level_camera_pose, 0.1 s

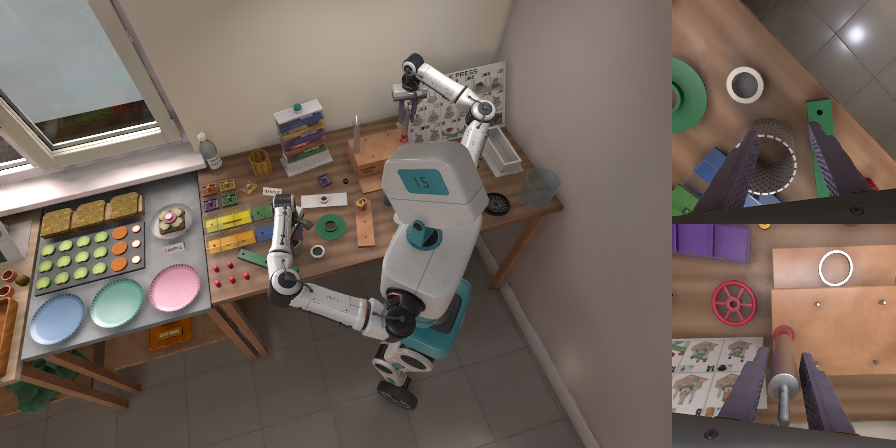R 226 1163 1255, 0 100 0, -100 0 -9, 36. L -218 1263 730, 0 100 0, -37 0 -93, 57. Base. Camera 1391, -5 84 54, 100 5 0
R557791564500600500400500491036 L446816433500600500463500407057 B500500500

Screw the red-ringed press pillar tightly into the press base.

R557791564500600500413500451036
